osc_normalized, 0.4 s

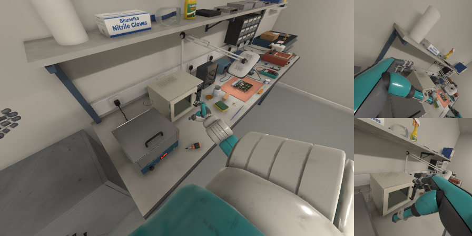R 280 -338 330, 78 7 -63, 36 -86 36, 63, tips 10 -8 81, 14 69 82, 3 70 83, -8 70 80, -19 69 68. L 397 95 506, -10 -99 3, -99 10 8, 63, tips 10 8 81, 14 -69 82, 3 -70 83, -8 -70 80, -19 -69 68. Camera 73 -53 682, 48 -44 -76, -68 -74 0

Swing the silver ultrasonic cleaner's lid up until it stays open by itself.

[0.147, 0.563, -0.280, -0.575, 0.230, 0.509, -1.00, 0.000, 0.000, 0.000, 0.000, 0.000, 0.000, 0.000, 0.000, 0.000, 0.000, 0.000, 0.000, 0.000, 0.000, 0.000, 0.000, 0.002, 0.000, 0.000, 0.000, 0.000, -1.00, 0.000, 0.000, 0.000, 0.000, 0.000, 0.000, 0.000, 0.000, 0.000, 0.000, 0.000, 0.000, 0.000, 0.000, 0.000]
